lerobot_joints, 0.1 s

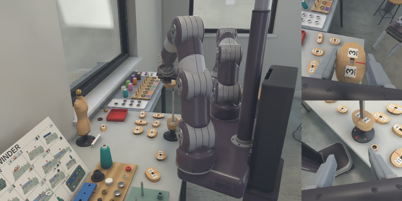R joints 70 16 45 88 -152 -76 -161, 235 -376 157, 21 73 -65, 96 -29 -1, 66. L joints -47 10 4 117 86 19 76, 340 -214 323, 25 -73 -64, -95 -30 -3, 58. Torso joints 693. Base. Camera -178 877 756, 46 -79 -41, -87 -49 -3
{"right_j1.pos": 70.0, "right_j2.pos": 16.1, "right_j3.pos": 44.9, "right_j4.pos": 87.6, "right_j5.pos": -152.3, "right_j6.pos": -76.3, "right_j7.pos": -160.7, "right_grip.pos": 70, "left_j1.pos": -46.8, "left_j2.pos": 10.2, "left_j3.pos": 4.0, "left_j4.pos": 116.8, "left_j5.pos": 85.6, "left_j6.pos": 18.6, "left_j7.pos": 76.4, "left_grip.pos": 62, "t1.pos": 693.5, "forward.pos": 0.0, "left.pos": 0.0, "turn_left.pos": 0.0}

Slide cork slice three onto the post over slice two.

{"right_j1.pos": 70.0, "right_j2.pos": 16.1, "right_j3.pos": 44.9, "right_j4.pos": 87.6, "right_j5.pos": -152.3, "right_j6.pos": -76.3, "right_j7.pos": -160.7, "right_grip.pos": 70, "left_j1.pos": -49.0, "left_j2.pos": 10.6, "left_j3.pos": 5.5, "left_j4.pos": 115.4, "left_j5.pos": 89.4, "left_j6.pos": 17.1, "left_j7.pos": 74.0, "left_grip.pos": 51, "t1.pos": 693.4, "forward.pos": -0.1, "left.pos": 0.1, "turn_left.pos": 0.0}
